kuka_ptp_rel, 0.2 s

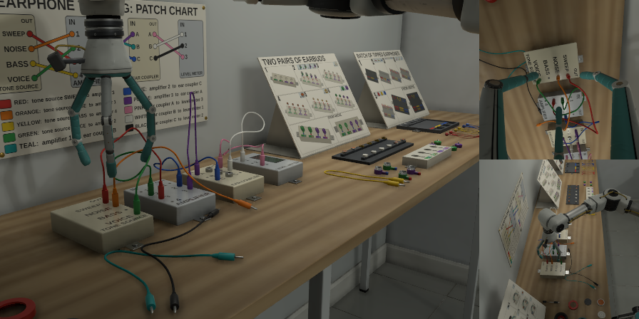R joints 107 29 -97 72 99 -91 83, 736 -193 115, 0 -1 -100, 76 -65 0, 99, tips 0 -56 200, 49 28 200, -48 27 199. Torso joints 256. Base. Camera 67 282 318, 62 -75 -25, -77 -64 0

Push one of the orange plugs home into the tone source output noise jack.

PTP_REL {A1 0.25, A2 -0.14, A3 0.21, A4 -0.19, A5 0.13, A6 -0.40, A7 -0.01}
GRIP(99.7)
